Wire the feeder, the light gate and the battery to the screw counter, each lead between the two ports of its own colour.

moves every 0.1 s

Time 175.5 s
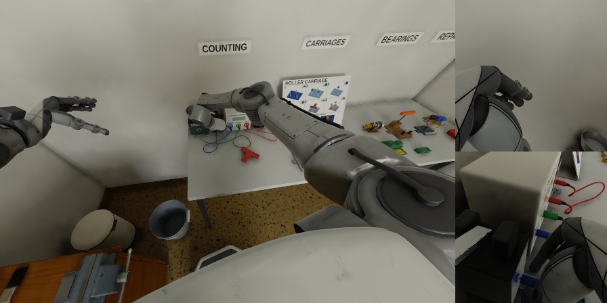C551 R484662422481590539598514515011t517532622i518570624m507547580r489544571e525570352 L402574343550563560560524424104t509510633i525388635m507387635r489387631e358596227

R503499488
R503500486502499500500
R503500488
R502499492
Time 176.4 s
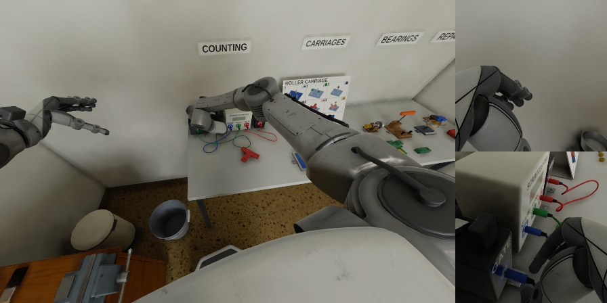C551 R484662417481589541598513516010t517532622i518569624m507547580r489544571e529567354 L402574343550563560560524424104t509510633i525388635m507387635r489387631e358596227

Rt501504500i501495500
Rt500504500i500495500
Rt501504500i500495500
Rt500504500i500495500
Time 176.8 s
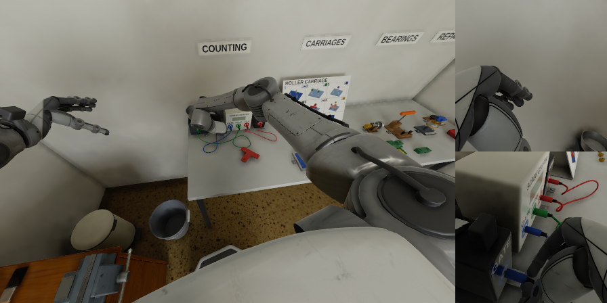C551 R484662417481589541598513516000t518538622i519563624m507547580r489544571e529567354 L402574343550563560560524424104t509510633i525388635m507387635r489387631e358596227

Rt501504500i501495500
Rt501504501i501497500
Rt500505499i501494497
Rt501506498i501493496m500500498r500500499
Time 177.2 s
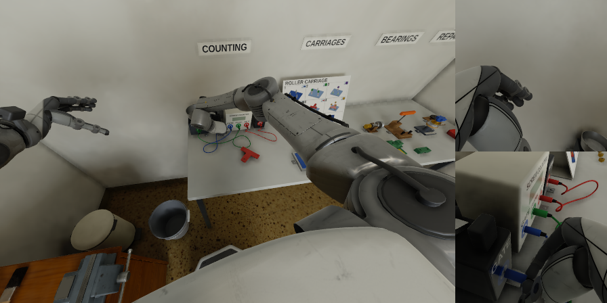C551 R484662417481589541598513516000t518541623i519560624m507547580r489544571e529567354 L402574343550563560560524424104t509510633i525388635m507387635r489387631e358596227

Ri501492496r500500498
Rt500507498i501492497m500500497r500500497
Rt501507497m500500497r500500497
Rt501508497i502491496m500500497r500500497
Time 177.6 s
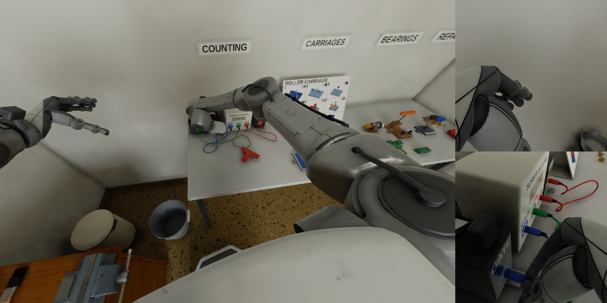C551 R484662417481589541598514516000t518541623i519559624m507547576r489544568e529567354 L402574343550563560560524424104t509510633i525388635m507387635r489387631e358596227

R501500501t501509496i502491495m500500497r500501497
R501500504t501510496i502490495m500500497
R500499507t501511496i502489495r500501498
R500499509t501512495i502489494m500501498
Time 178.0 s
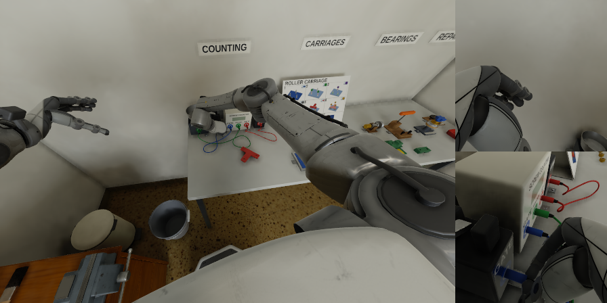C551 R484662419481589541598513516000t518541623i520559624m507547573r489545565e528568354 L402574343550563560560524424104t509510633i525388635m507387635r489387631e358596228

R500499509t501513495i502488494
R500499509t501513494i502487493
Rt502514494m500500501
Rt502515494i503486493
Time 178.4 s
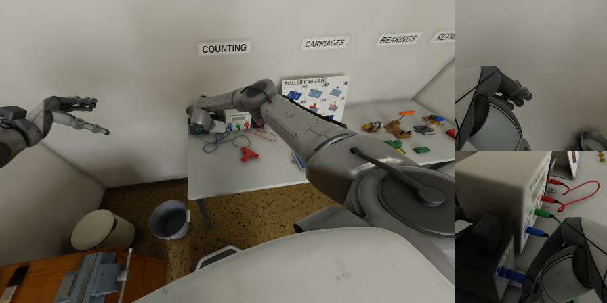C551 R484662420481589541598514516000t518541622i519558623m507548573r489545565e527569354 L401574344550563560560524424104t509510633i525388635m507387635r489387631e358596229

Rt502516494i503485492
R500499507t502517494
R501500503t502517493i503484491
R501500498t502518492
R501500497t502518492i503482490m500500499
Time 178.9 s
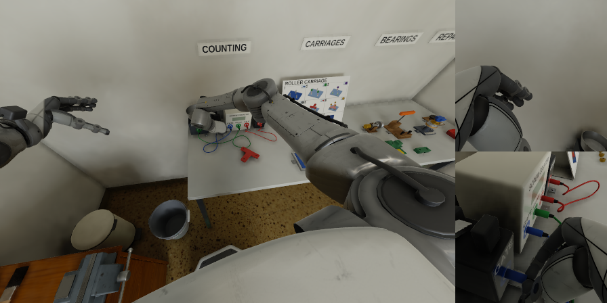C551 R484662419481589541598514516000t518541623i520559624m507548573r489545565e528568354 L401574343550563560560524424104t509510633i525388635m507387635r489387631e358596228

Rt502519491i503482489
R501499498t502520491i503481489
Rt502520490i503480488r500500499
Rt502521490m500500499
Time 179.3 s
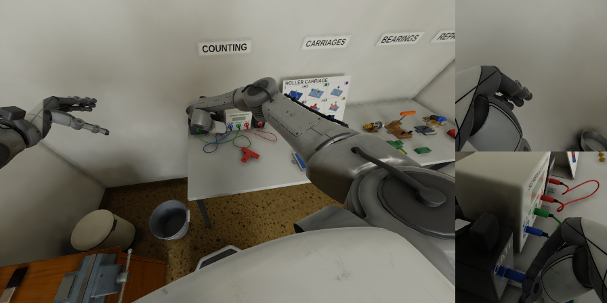C551 R484662418481589541598514516000t518541623i519558624m507548572r489545565e528567353 L402574343550563560560524424104t509510633i525388635m507387635r489387631e358596227

Rt502520491i504482489m500501498r500501498
Rt502520490i504481488m500500498
Rt501513494i502488493m500500501r500500501
Rt499499498i500502498m499501504r500499505
Rt499491499i499511500m499500506r500497508
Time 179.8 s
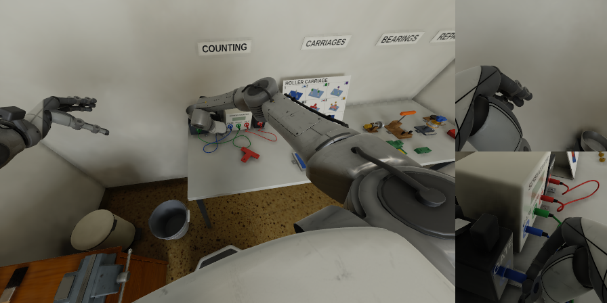C551 R484662418481589541598514516000t518541623i519558624m507548571r489545563e528567353 L402574343550563560560524424104t509510633i525388635m507387635r489387631e358596227

Rt498490499i498513500r500498507
Rt498490500i498511501
Rt499496500i499504500m500500502
Rm500500502
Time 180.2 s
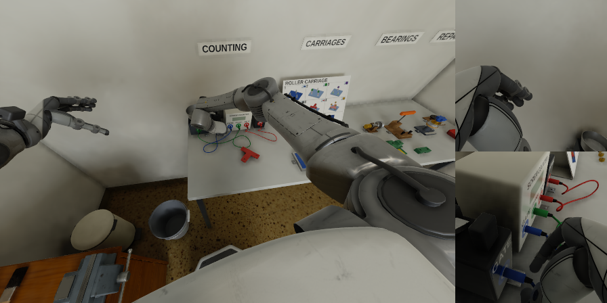C551 R484662418481589541598513516013t516530622i518571624m507548577r489543571e528567354 L402574343550563560560524424104t509510633i525388635m507387635r489387631e358596227

Ri500499500m500500502
Rt500501500m500500502
Rm500500502
Ri500499500
Rm500500501
R502497499
R502491496
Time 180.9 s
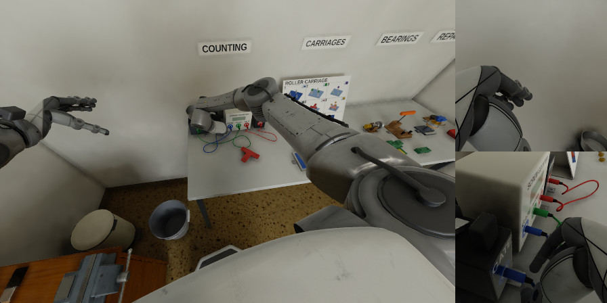C551 R484662417481589541598513516012t517531622i518571624m507547580r489543571e529567354 L402574343550563560560524424104t509510633i525388635m507387635r489387631e358596227

R502484493
R503479488500499501500
R504477483500497501500t500497501i500502500
R506477476500492501500t499494501i499506500
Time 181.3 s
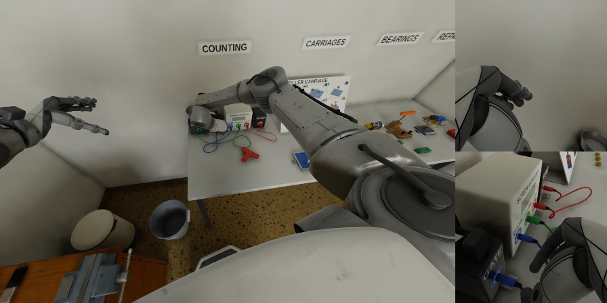C551 R485656414480589541597514517012t517531622i518571624m507547580r489543571e534559356 L402574343550563560560524424104t509510633i525388635m507387635r489387631e359596227

R507480469500487501500t499491501i499509500
R508482467500484502500t498489500i498511500
R507484468500485502500t498488504i499511504
R507487473499487501500t498491505i500509505
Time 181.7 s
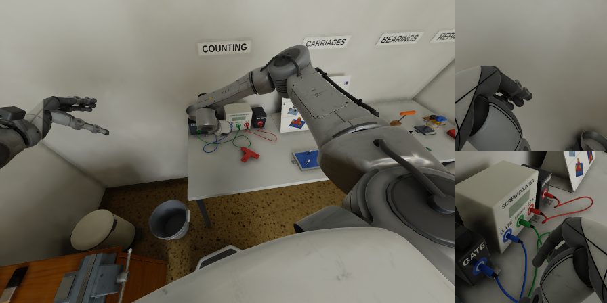C551 R487647400469588537591516538030t514519623i516583625m507547580r489543571e545548358 L402574343550563560560524424104t509510633i525388635m507387635r489387631e358596227

R505490478499490501500
R503493485499493501500i500502502
R502495490500495500500t500499501
R502497495t500499500
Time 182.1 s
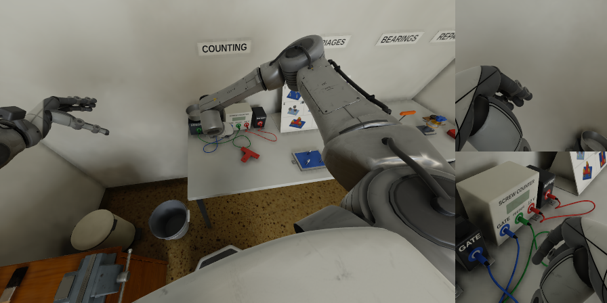C551 R488644393464588532586517548038t513514628i516589629m507547580r489543571e550544358 L402574343550563560560524424104t509510633i525388635m507387635r489387631e358596227

hold
hold
hold
hold
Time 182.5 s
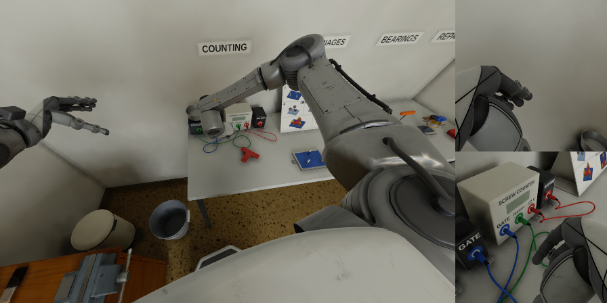C551 R488643393465588532586517548038t513513628i516589629m507547580r489543571e550543358 L402574343550563560560524424104t509510633i525388635m507387635r489387631e358596227

hold
hold
hold
hold
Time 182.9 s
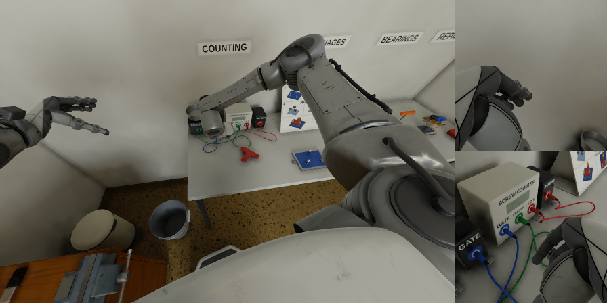C551 R488643393465588532586517548039t513513628i516589629m507547580r489543571e550543358 L402574343550563560560524424104t509510633i525388635m507387635r489387631e358596227

done
